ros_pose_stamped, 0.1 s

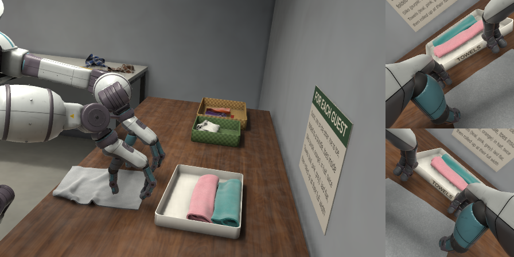R 878 -296 848, -3 -1 -100, 99 16 -3, 64, tips 21 16 153, 30 100 154, 6 100 154. L 862 -116 848, -3 -1 -100, -100 -2 3, 65, tips 22 -16 153, 30 -100 154, 6 -101 154. Base. Camera 1151 -1237 1402, -10 94 -33, 99 14 9
right_pose: {position: {x: 0.8781, y: -0.2958, z: 0.8481}, orientation: {x: -0.649, y: -0.760, z: 0.014, w: 0.010}}
right_gripper: {position: 0.0639}
right_thumb: {thumb_x: 0.0215, thumb_y: 0.0158, thumb_z: 0.1529}
right_index: {index_x: 0.0299, index_y: 0.1002, index_z: 0.1542}
right_middle: {middle_x: 0.0056, middle_y: 0.1000, middle_z: 0.1540}
left_pose: {position: {x: 0.8625, y: -0.1163, z: 0.8484}, orientation: {x: 0.714, y: -0.700, z: -0.010, w: 0.013}}
left_gripper: {position: 0.0646}
left_thumb: {thumb_x: 0.0216, thumb_y: -0.0156, thumb_z: 0.1531}
left_index: {index_x: 0.0298, index_y: -0.1002, index_z: 0.1542}
left_middle: {middle_x: 0.0057, middle_y: -0.1009, middle_z: 0.1539}
base: {forward: 0.0000, left: 0.0000, turn_left: 0.000}

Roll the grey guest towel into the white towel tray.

right_pose: {position: {x: 0.8781, y: -0.2958, z: 0.8346}, orientation: {x: -0.650, y: -0.760, z: 0.013, w: 0.010}}
right_gripper: {position: 0.0641}
right_thumb: {thumb_x: 0.0216, thumb_y: 0.0155, thumb_z: 0.1529}
right_index: {index_x: 0.0299, index_y: 0.1004, index_z: 0.1543}
right_middle: {middle_x: 0.0056, middle_y: 0.0999, middle_z: 0.1539}
left_pose: {position: {x: 0.8629, y: -0.1165, z: 0.8340}, orientation: {x: 0.714, y: -0.700, z: -0.010, w: 0.013}}
left_gripper: {position: 0.0643}
left_thumb: {thumb_x: 0.0216, thumb_y: -0.0161, thumb_z: 0.1534}
left_index: {index_x: 0.0298, index_y: -0.1005, index_z: 0.1544}
left_middle: {middle_x: 0.0056, middle_y: -0.1016, middle_z: 0.1537}
base: {forward: 0.0000, left: 0.0001, turn_left: 0.000}
